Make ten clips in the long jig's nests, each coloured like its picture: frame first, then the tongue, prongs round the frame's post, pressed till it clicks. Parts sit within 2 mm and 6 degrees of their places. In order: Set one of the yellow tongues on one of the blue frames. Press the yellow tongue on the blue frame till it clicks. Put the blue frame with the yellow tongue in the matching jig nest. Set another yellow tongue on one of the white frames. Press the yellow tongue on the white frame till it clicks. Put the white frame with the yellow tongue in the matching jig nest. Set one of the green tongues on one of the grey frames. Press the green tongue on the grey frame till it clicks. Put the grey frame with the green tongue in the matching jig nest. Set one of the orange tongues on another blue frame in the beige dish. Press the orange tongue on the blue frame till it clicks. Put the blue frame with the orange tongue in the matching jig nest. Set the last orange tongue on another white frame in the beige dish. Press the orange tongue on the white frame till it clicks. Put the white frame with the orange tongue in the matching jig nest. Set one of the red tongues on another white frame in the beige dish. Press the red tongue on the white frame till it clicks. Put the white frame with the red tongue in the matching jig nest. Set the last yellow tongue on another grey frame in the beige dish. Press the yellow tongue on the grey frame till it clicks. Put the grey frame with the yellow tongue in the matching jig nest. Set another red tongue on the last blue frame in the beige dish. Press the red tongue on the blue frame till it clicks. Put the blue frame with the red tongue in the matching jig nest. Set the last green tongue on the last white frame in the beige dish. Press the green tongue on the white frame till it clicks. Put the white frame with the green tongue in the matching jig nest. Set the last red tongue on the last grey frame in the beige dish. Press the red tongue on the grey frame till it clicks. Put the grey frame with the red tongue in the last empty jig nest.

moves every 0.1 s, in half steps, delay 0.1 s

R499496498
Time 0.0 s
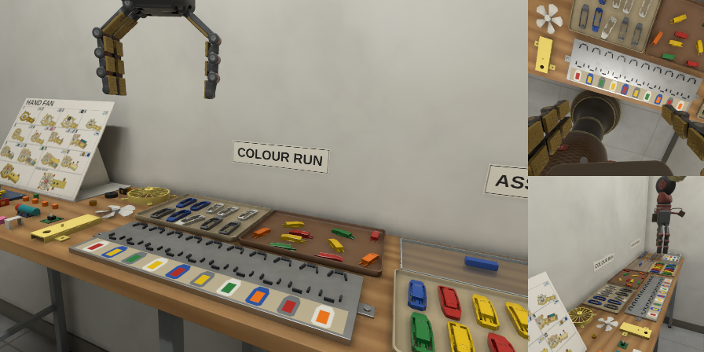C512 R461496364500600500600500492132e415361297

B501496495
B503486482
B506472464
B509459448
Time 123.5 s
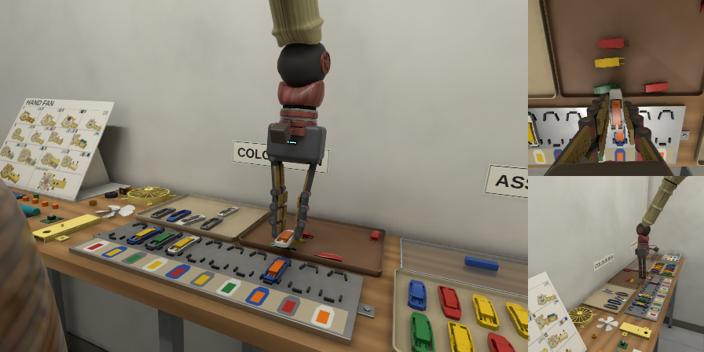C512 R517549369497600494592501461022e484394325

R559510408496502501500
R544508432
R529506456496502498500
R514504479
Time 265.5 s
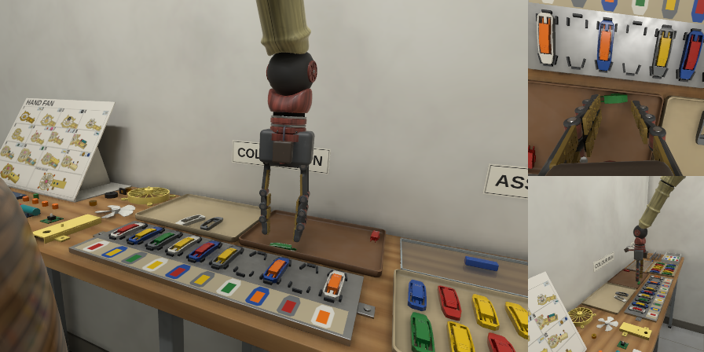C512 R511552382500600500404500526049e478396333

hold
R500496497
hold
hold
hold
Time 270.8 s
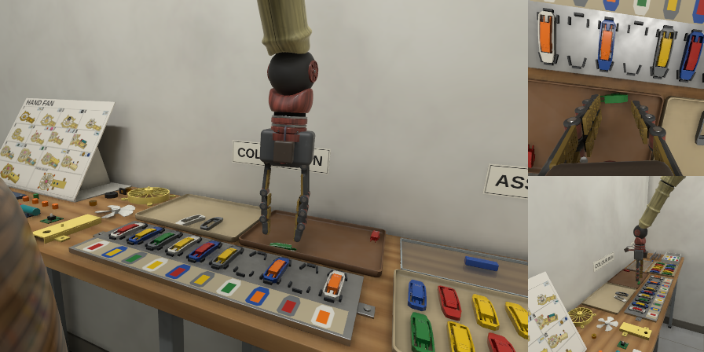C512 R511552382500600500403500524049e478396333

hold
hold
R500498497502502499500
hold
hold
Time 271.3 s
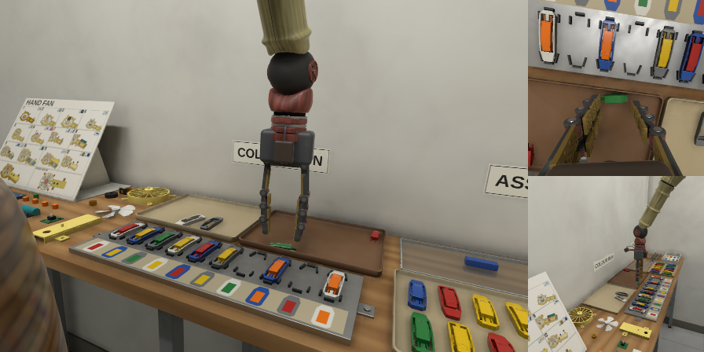C512 R511552382500600500403500524049e478396333

R499496498
hold
hold
R499496498500502500500
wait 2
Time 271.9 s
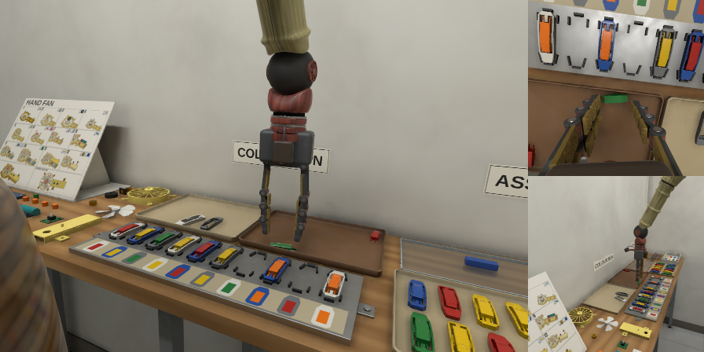C512 R511552382500600500403500525049e478396332

R499498498
hold
hold
hold
R500496497500502500500
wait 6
R500498500500498500500
R502498499500496500500
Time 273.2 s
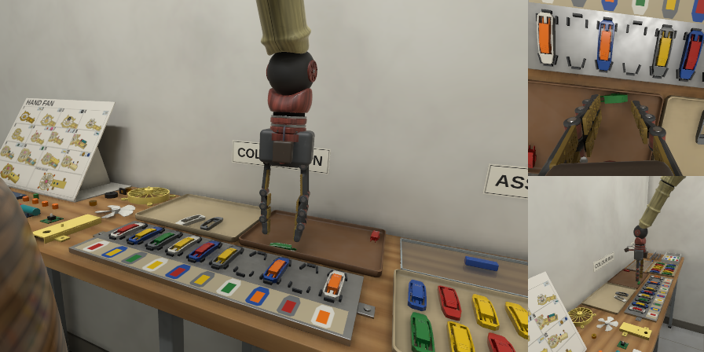C512 R511552382500600500404500526049e478396333

hold
hold
R499496498
hold
hold
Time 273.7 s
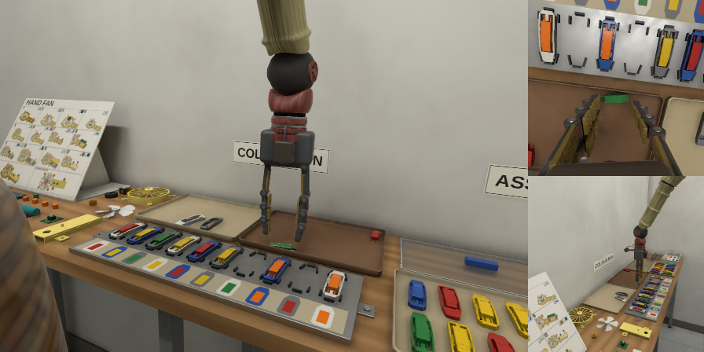C512 R511552382500600500403500525049e478396333

hold
R499496498501502502500
hold
hold
hold
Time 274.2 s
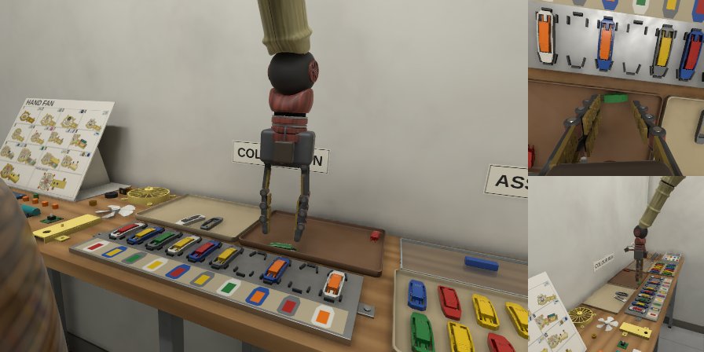C512 R511552382499600500403499526049e478396332

hold
R499498496499502498500
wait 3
R500496500
R502496499500498500500
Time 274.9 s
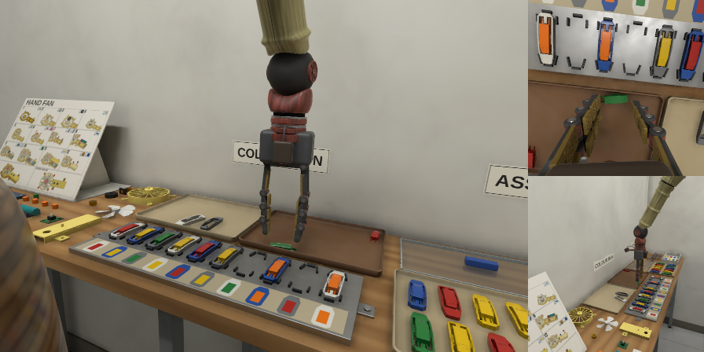C512 R511552382500600500404500526048e478396333

hold
hold
hold
R497496500
hold
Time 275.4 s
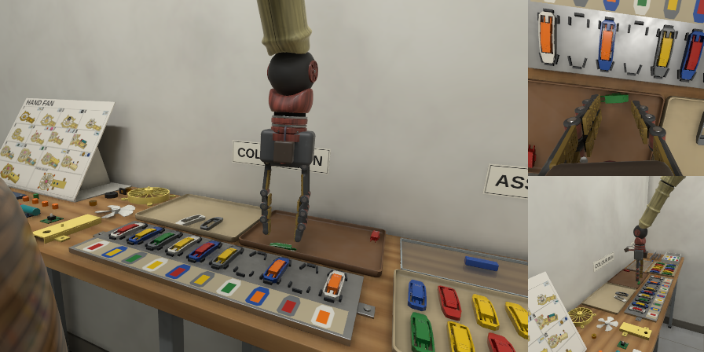C512 R511552382500600500403500526049e478396333

hold
hold
R500498497501502502500
hold
R500498497500502500500
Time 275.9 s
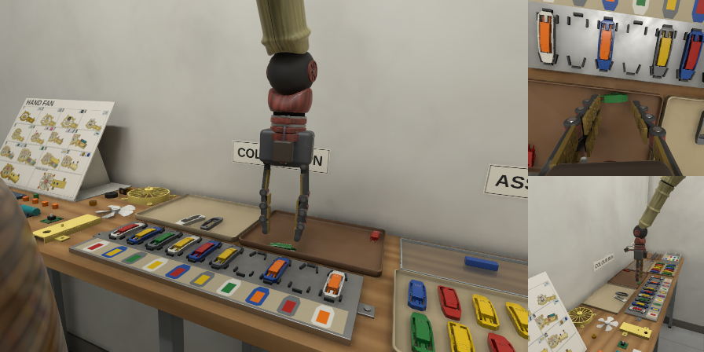C512 R511552382500600500404500526049e478397333

hold
R499496498
hold
hold
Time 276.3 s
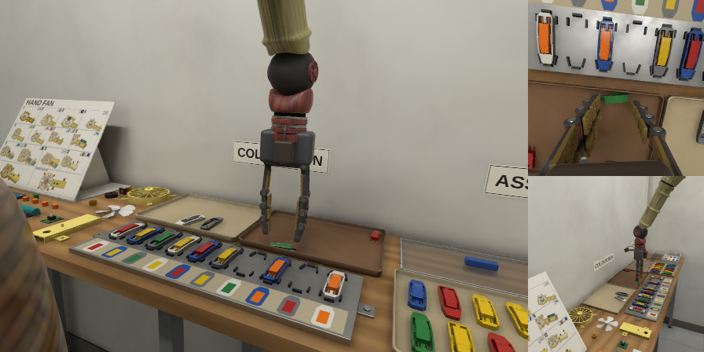C512 R511552382500600500404500527049e478396333

R499496498500498500500
R499496498500496500500
hold
hold
R500498497500498500500
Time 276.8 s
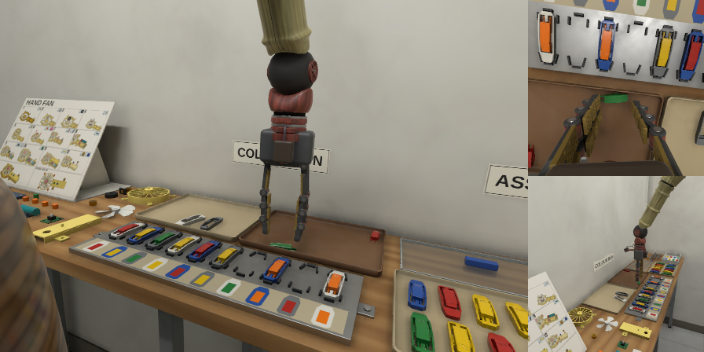C512 R511552382500600500403500525048e478396333

hold
hold
hold
R499496498502498499500
R497496500502494499500
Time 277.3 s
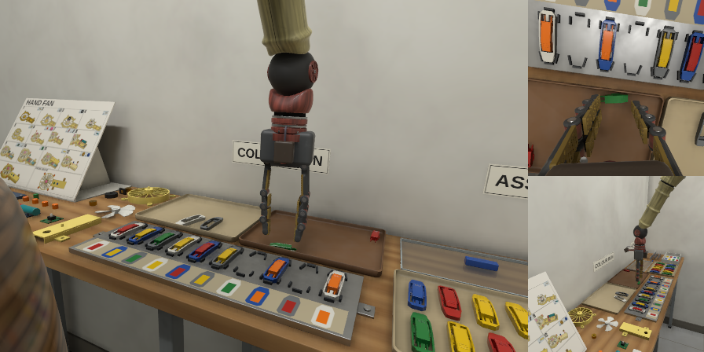C512 R511552382500600500403500524049e478397333

hold
hold
hold
R500498497500506500500
R500498497500510500500
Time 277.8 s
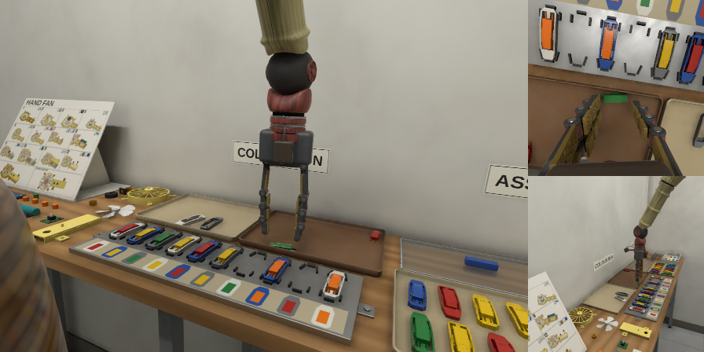C512 R511552382500600500402500522049e478396333

R500496497500508500500
hold
R499496498
hold
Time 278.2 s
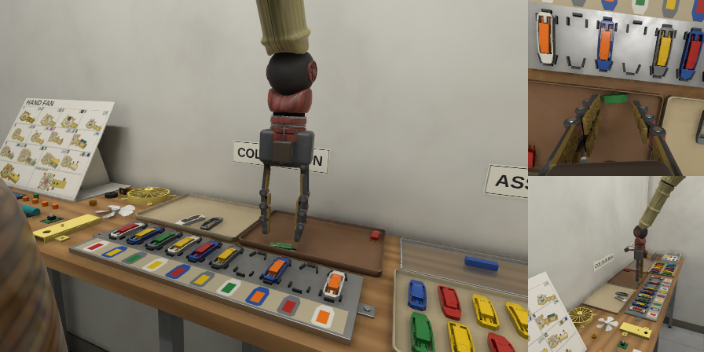C512 R511552382500600500404500526049e478396333

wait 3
R500496497501498502500
hold
R500498497500498500500
R500498497
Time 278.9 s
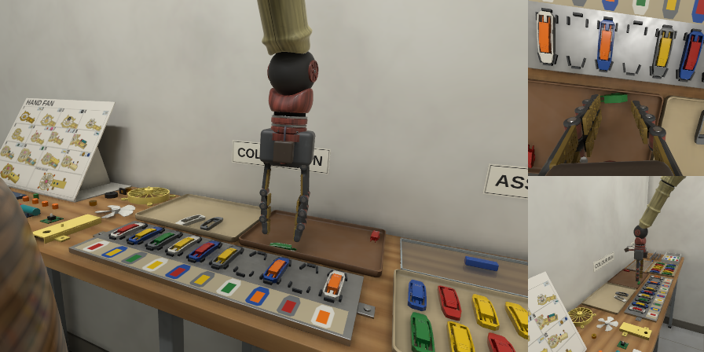C512 R511552382500600500403500525049e478396332

hold
hold
R499496498500502500500
R499496498500504500500
hold
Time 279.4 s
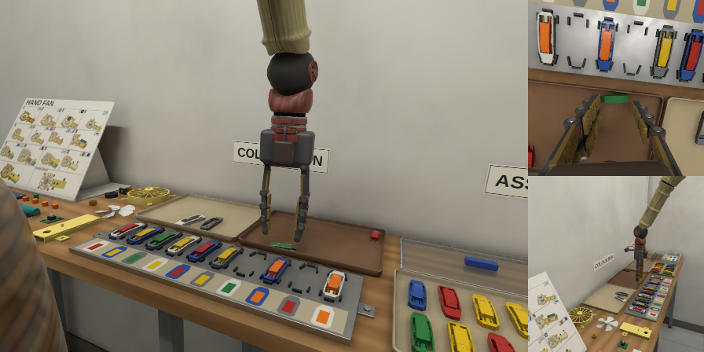C512 R511552382500600500404500526049e478396333

hold
R499496498500498500500
hold
R500496497500498500500
R500498497
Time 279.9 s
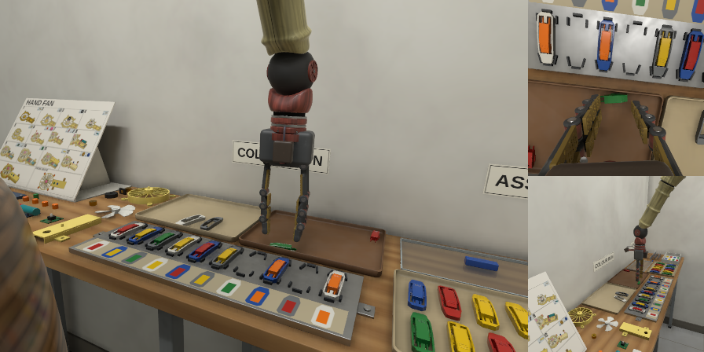C512 R511552382500600500403500526049e478396333

hold
hold
R500496500500498500500
hold
R499496498
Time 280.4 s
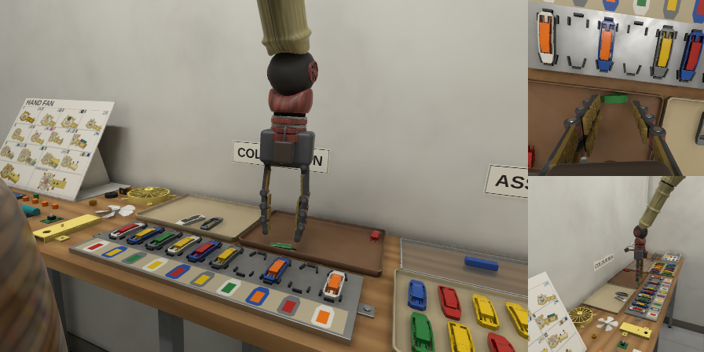C512 R511552382500600500403500525049e478397333

hold
hold
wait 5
R500498497502502499500
hold
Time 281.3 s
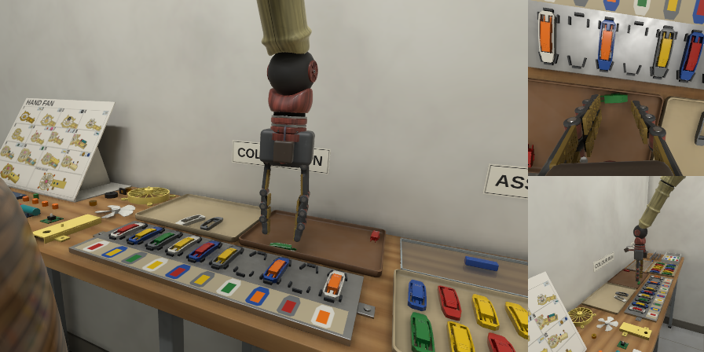C512 R511552382500600500403500525049e478396333

hold
R500496500
hold
hold
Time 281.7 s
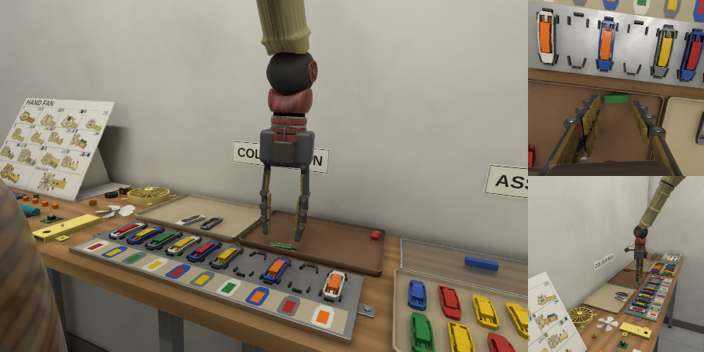C512 R511552382500600500403500525049e478396332

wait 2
R499496496500498500500
hold
R498496497500498500500
hold
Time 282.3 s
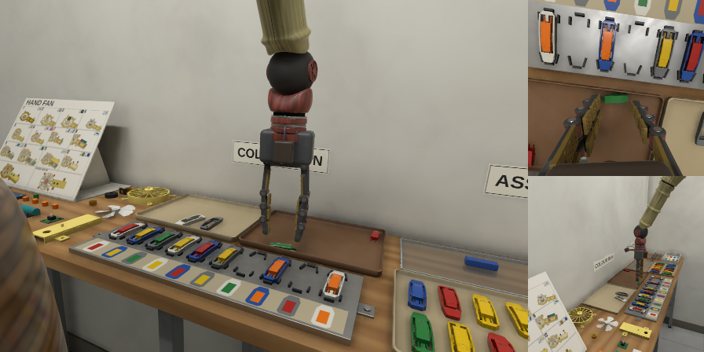C512 R511552382500600500403500524049e478396332

hold
R500498500500502500500
R500498500500504500500
hold
hold
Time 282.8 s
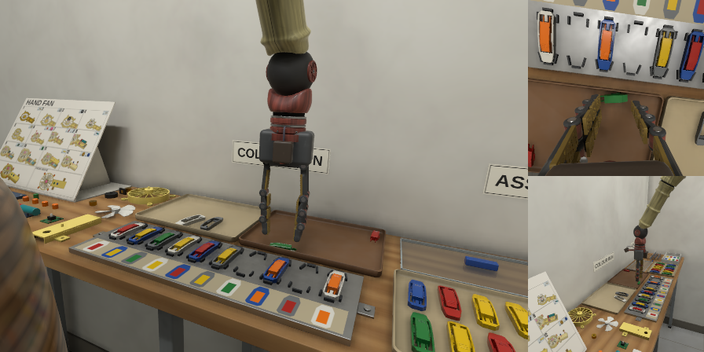C512 R511552382500600500403500526049e478396333

R500496497
R500496497500498500500
hold
hold
hold
R500496497
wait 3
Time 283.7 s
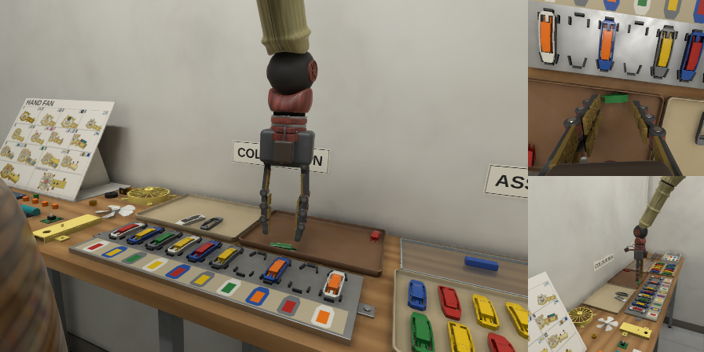C512 R511552382500600500403500525049e478396332

hold
R499498498
R499498498501500502500
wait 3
R499496498500502500500
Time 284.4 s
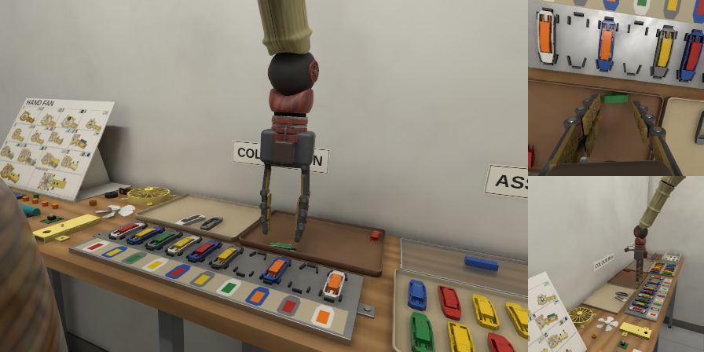C512 R511552382500600500403499525048e478396332

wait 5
R500498497
hold
hold
hold
R499496498499498498500
R499496498499496498500
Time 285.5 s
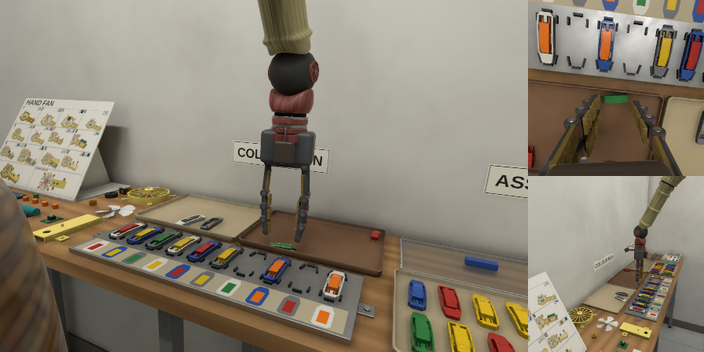C512 R511552382500600500403499526049e478396333

hold
hold
R500496497500502500500
hold
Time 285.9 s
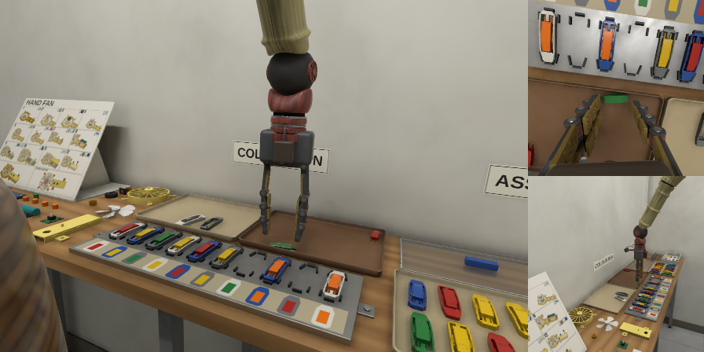C512 R511552382500600500403500524049e478396333

hold
hold
R497498500
R497498500501498502500
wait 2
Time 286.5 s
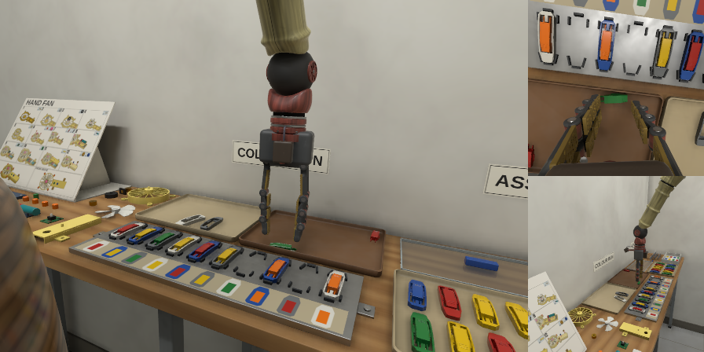C512 R511552382500600500403500524049e478397333

hold
R500496497502502499500
hold
R500496497500502500500
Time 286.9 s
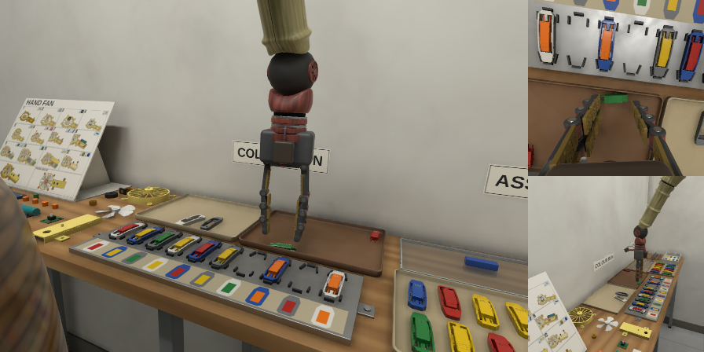C512 R511552382500600501403500525049e478396332

hold
hold
hold
R499496498500496500500
R499496498499494498500
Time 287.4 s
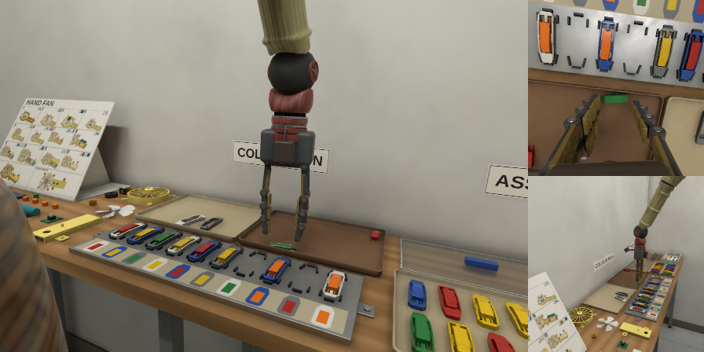C512 R511552382500600500403500525049e478396332

R499498498500494500500
R499498498
hold
hold
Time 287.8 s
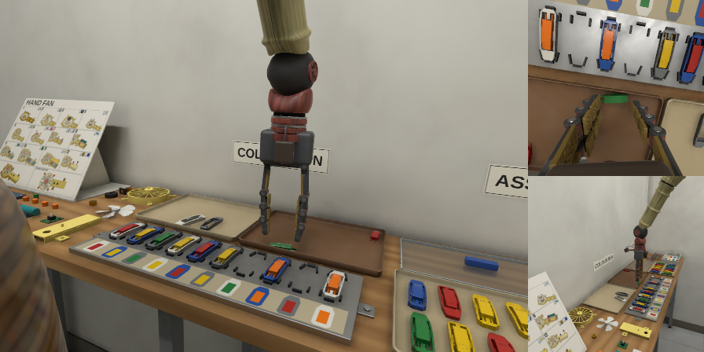C512 R511552382500600500402500522049e478397333

R499496498
R497496500499502498500
hold
hold
hold
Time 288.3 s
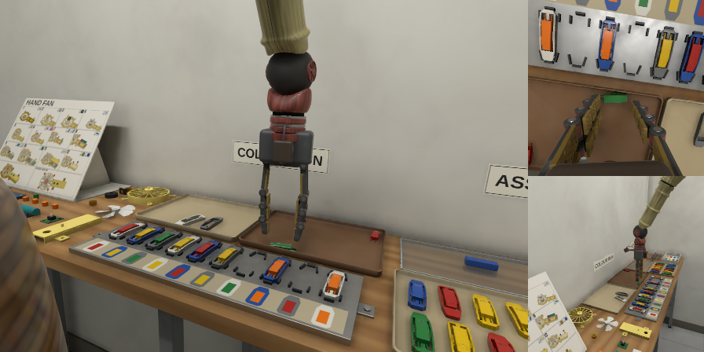C512 R510552382500600499403500523049e478396333

R500498497503502500500
R502498496503506500500
hold
hold
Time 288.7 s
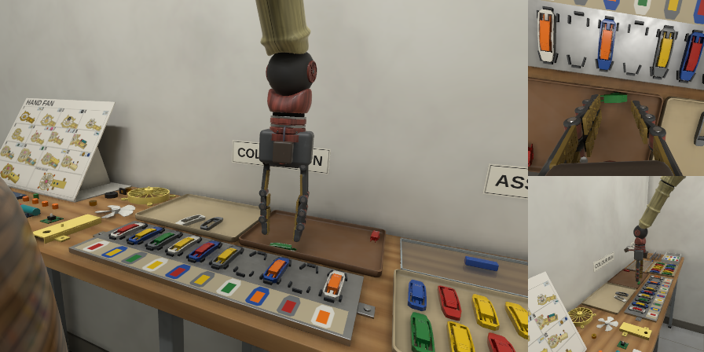C512 R511552382500600500403500525049e478396332

hold
hold
R500496497
hold
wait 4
